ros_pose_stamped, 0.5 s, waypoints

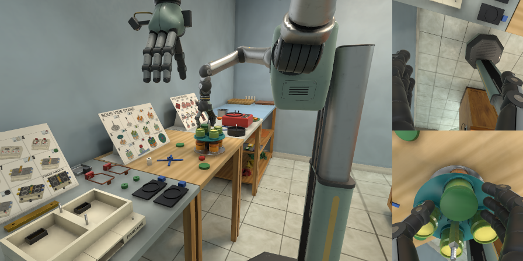R 491 -307 153, 2 0 -100, -61 -79 -1, 72, tips 0 -44 145, 23 42 147, 0 46 147, -23 42 146. L 367 423 461, 0 0 -100, 0 -100 0, 126, tips 0 76 145, 23 -74 147, 0 -74 147, -23 -74 147. Base. Camera 149 901 466, 30 -91 -27, -95 -31 -2
right_pose: {position: {x: 0.4914, y: -0.3070, z: 0.1530}, orientation: {x: -0.946, y: 0.325, z: -0.009, w: 0.001}}
right_gripper: {position: 0.0715}
right_thumb: {thumb_x: 0.0000, thumb_y: -0.0436, thumb_z: 0.1450}
right_index: {index_x: 0.0230, index_y: 0.0422, index_z: 0.1467}
right_middle: {middle_x: 0.0000, middle_y: 0.0457, middle_z: 0.1467}
right_ring: {ring_x: -0.0230, ring_y: 0.0424, ring_z: 0.1463}
left_pose: {position: {x: 0.3668, y: 0.4229, z: 0.4612}, orientation: {x: 1.000, y: 0.000, z: -0.001, w: 0.001}}
left_gripper: {position: 0.1261}
left_thumb: {thumb_x: 0.0000, thumb_y: 0.0757, thumb_z: 0.1449}
left_index: {index_x: 0.0230, index_y: -0.0741, index_z: 0.1465}
left_middle: {middle_x: 0.0000, middle_y: -0.0741, middle_z: 0.1465}
left_ring: {ring_x: -0.0230, ring_y: -0.0741, ring_z: 0.1465}
base: {forward: 0.0000, left: 0.0000, turn_left: 0.000}

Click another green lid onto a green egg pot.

right_pose: {position: {x: 0.5117, y: -0.3317, z: 0.1681}, orientation: {x: -0.931, y: 0.364, z: -0.009, w: 0.000}}
right_gripper: {position: 0.0670}
right_thumb: {thumb_x: 0.0000, thumb_y: -0.0435, thumb_z: 0.1450}
right_index: {index_x: 0.0230, index_y: 0.0419, index_z: 0.1467}
right_middle: {middle_x: 0.0000, middle_y: 0.0413, middle_z: 0.1466}
right_ring: {ring_x: -0.0230, ring_y: 0.0422, ring_z: 0.1464}
left_pose: {position: {x: 0.3663, y: 0.4234, z: 0.4610}, orientation: {x: 1.000, y: 0.000, z: -0.001, w: 0.000}}
